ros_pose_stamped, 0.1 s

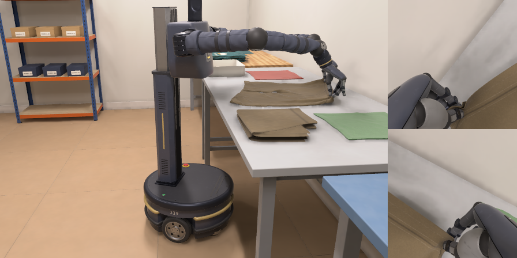R 728 -81 853, -8 -1 -100, 100 3 -8, 0, tips 16 39 125, 21 49 125, 9 51 127, -12 46 121, -27 88 110. L 718 242 855, -8 -1 -100, -100 -3 8, 0, tips 21 -41 125, 23 -54 127, 5 -45 125, -13 -47 121, -28 -49 109. Base. Camera 577 -1741 1230, -28 90 -33, 96 29 -1
right_pose: {position: {x: 0.7283, y: -0.0813, z: 0.8531}, orientation: {x: -0.695, y: -0.718, z: 0.032, w: 0.028}}
right_gripper: {position: 0.0000}
right_thumb: {thumb_x: 0.0158, thumb_y: 0.0387, thumb_z: 0.1249}
right_index: {index_x: 0.0215, index_y: 0.0490, index_z: 0.1253}
right_middle: {middle_x: 0.0085, middle_y: 0.0508, middle_z: 0.1272}
right_ring: {ring_x: -0.0122, ring_y: 0.0464, ring_z: 0.1213}
right_little: {little_x: -0.0274, little_y: 0.0876, little_z: 0.1097}
left_pose: {position: {x: 0.7183, y: 0.2422, z: 0.8548}, orientation: {x: 0.718, y: -0.695, z: -0.028, w: 0.030}}
left_gripper: {position: 0.0000}
left_thumb: {thumb_x: 0.0212, thumb_y: -0.0406, thumb_z: 0.1252}
left_index: {index_x: 0.0226, index_y: -0.0543, index_z: 0.1266}
left_middle: {middle_x: 0.0048, middle_y: -0.0445, middle_z: 0.1245}
left_ring: {ring_x: -0.0129, ring_y: -0.0473, ring_z: 0.1212}
left_little: {little_x: -0.0276, little_y: -0.0488, little_z: 0.1093}
base: {forward: 0.0000, left: 0.0000, turn_left: 0.000}

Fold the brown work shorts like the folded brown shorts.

right_pose: {position: {x: 0.7285, y: -0.0822, z: 0.8519}, orientation: {x: -0.695, y: -0.718, z: 0.032, w: 0.027}}
right_thumb: {thumb_x: 0.0192, thumb_y: 0.0715, thumb_z: 0.1085}
right_index: {index_x: 0.0188, index_y: 0.0302, index_z: 0.1160}
right_middle: {middle_x: 0.0054, middle_y: 0.0382, middle_z: 0.1204}
right_ring: {ring_x: -0.0123, ring_y: 0.0473, ring_z: 0.1211}
right_little: {little_x: -0.0271, little_y: 0.0889, little_z: 0.1097}
left_pose: {position: {x: 0.7195, y: 0.2423, z: 0.8536}, orientation: {x: 0.718, y: -0.695, z: -0.028, w: 0.030}}
left_thumb: {thumb_x: 0.0191, thumb_y: -0.0736, thumb_z: 0.1086}
left_index: {index_x: 0.0197, index_y: -0.0344, index_z: 0.1179}
left_middle: {middle_x: 0.0050, middle_y: -0.0382, middle_z: 0.1206}
